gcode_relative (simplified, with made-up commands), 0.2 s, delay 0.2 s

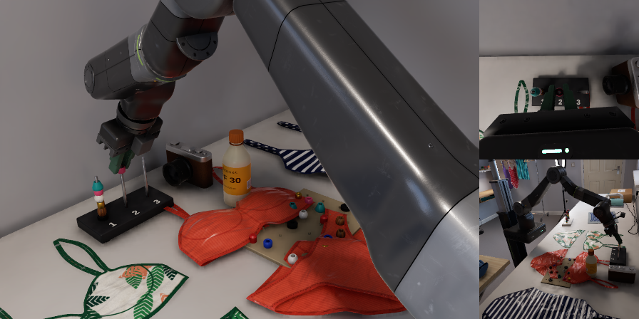R 846 -31 125, 49 12 -86, 24 -97 0, 15. Base. Camera 77 274 526, 70 -55 -45, -62 -78 -1

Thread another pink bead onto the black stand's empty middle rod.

G91 G1 X0.0 Y-0.1 Z-31.4 A0.0 B0.0 C0.0 S0.0
